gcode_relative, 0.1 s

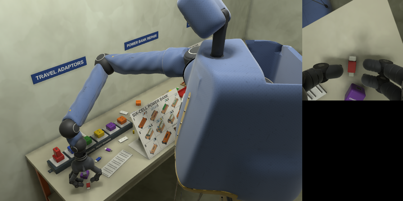R 626 -95 45, -1 0 -100, 94 35 -1, 33, tips 0 -28 159, 15 27 160, -15 27 160. Base. Camera 205 795 1134, 7 -84 -54, -100 -8 -1

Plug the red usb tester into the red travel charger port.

G91 G1 X-0.7 Y-0.9 Z-9.1 A-0.4 B-0.2 C-0.5 S31.3
M100 (thumb) 0.0 1.2 0.0
M100 (index) 0.0 -2.1 0.1
M100 (middle) 0.0 -1.6 0.1
